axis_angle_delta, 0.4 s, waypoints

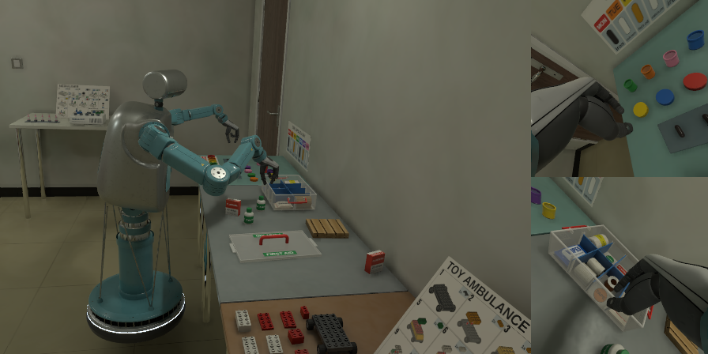R 600 -136 887, 1 10 -99, 98 20 3, 6, tips 16 32 125, 16 63 125, 6 43 74. L 544 656 892, 1 0 -100, -98 -21 -1, 12, tips 15 -28 124, 15 -66 126, 6 -43 74. Base. Camera 162 -1910 1482, 22 93 -30, 98 -21 7

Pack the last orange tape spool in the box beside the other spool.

right position: -10.4 -2.0 -1.1; rotation: 0.31 0.04 0.95 29.0; gripper: 0.6; thumb: 0.0 0.0 0.0; index: 0.0 0.0 0.0; middle: 0.0 0.0 0.0
left position: 0.0 0.0 0.0; rotation: 0.88 0.42 0.21 0.1; gripper: 1.2; thumb: 0.0 0.0 0.0; index: 0.0 0.0 0.0; middle: 0.0 0.0 0.0
base: 0.0 0.0 0.0
